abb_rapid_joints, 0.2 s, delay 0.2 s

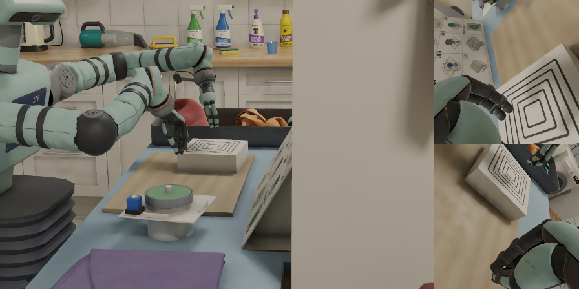R joints 95 28 -61 100 91 -89 47, 486 98 926, 13 -14 -98, 40 91 -8, 0, tips 12 37 104, 19 44 105, 4 43 105. L joints 37 90 -14 97 135 -84 -30, 508 402 930, 13 14 -98, -40 92 8, 45, tips 13 -10 104, 17 -68 105, 4 -68 105. Torso joints 161. Base. Camera 953 -1605 1400, -20 95 -25, 98 20 -2
T_ROB_R: MoveAbsJ [94.7,28.2,-61.1,100.4,91.0,-88.9,47.0], vmax, fine, tool0;
T_ROB_R: g_MoveTo 0.0;
T_ROB_R: Set_thumb [12.2,36.7,103.5];
T_ROB_R: Set_index [18.8,43.5,105.2];
T_ROB_R: Set_middle [3.8,42.7,105.1];
T_ROB_L: MoveAbsJ [37.3,89.7,-13.7,97.0,135.0,-83.5,-30.2], vmax, fine, tool0;
T_ROB_L: g_MoveTo 45.0;
T_ROB_L: Set_thumb [12.8,-10.2,104.0];
T_ROB_L: Set_index [17.4,-67.7,105.0];
T_ROB_L: Set_middle [3.7,-68.0,105.3];
Set_torso [160.8];
Set_base [0.0,0.0,0.0];

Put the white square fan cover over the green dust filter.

T_ROB_R: MoveAbsJ [98.1,17.5,-63.4,88.7,88.2,-87.8,45.1], vmax, fine, tool0;
T_ROB_R: g_MoveTo 0.2;
T_ROB_R: Set_thumb [12.2,39.0,102.0];
T_ROB_R: Set_index [18.3,41.0,104.3];
T_ROB_R: Set_middle [3.9,42.1,104.8];
T_ROB_L: MoveAbsJ [32.5,89.5,-9.8,79.1,143.2,-93.4,-48.5], vmax, fine, tool0;
T_ROB_L: g_MoveTo 44.5;
T_ROB_L: Set_thumb [12.9,-10.3,104.1];
T_ROB_L: Set_index [17.3,-67.7,105.0];
T_ROB_L: Set_middle [3.7,-68.3,105.3];
Set_base [0.0,0.1,0.0];
